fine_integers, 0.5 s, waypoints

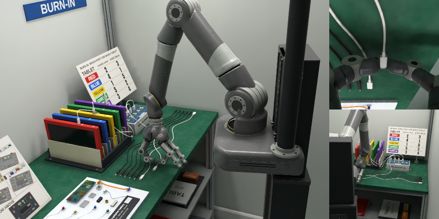R 428 -92 22, 0 25 -97, -98 20 5, 9, tips 0 -18 157, 30 122 159, 0 14 159, -30 123 158. Base. Camera 108 1139 854, 19 -89 -41, -98 -19 -6
42757,-9229,2167,-18700,23075,2857,905,0,-1824,15746,3034,12210,15857,0,1411,15893,-3034,12295,15805,0,0,0

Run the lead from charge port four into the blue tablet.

42668,-9317,645,-18705,23055,2829,1103,0,-1832,15840,3034,12493,15699,0,1630,16004,-3034,12503,15690,11,-4,0
